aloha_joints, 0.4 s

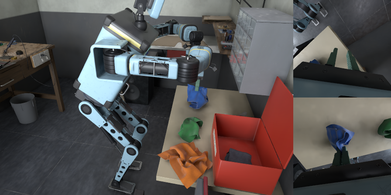R joints 122 11 -93 95 -90 92 84, 468 1 112, -1 -8 -100, 0 -100 8, 4. L joints 126 66 -93 123 94 -84 7, 433 278 134, 1 -11 -99, 76 64 -6, 30. Torso joints 340. Base. Camera 430 -1146 672, -19 85 -49, 97 22 0
[2.193, 1.145, -1.622, 2.148, 1.648, -1.470, 0.130, 0.27, 2.132, 0.186, -1.618, 1.656, -1.568, 1.606, 1.473, 0.03, 0.340, 0.000, 0.000, 0.000]

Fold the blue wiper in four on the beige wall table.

[2.192, 1.145, -1.622, 2.149, 1.648, -1.469, 0.130, 0.27, 2.088, 0.028, -1.676, 1.497, -1.607, 1.613, 1.477, 0.00, 0.340, 0.000, 0.000, 0.000]
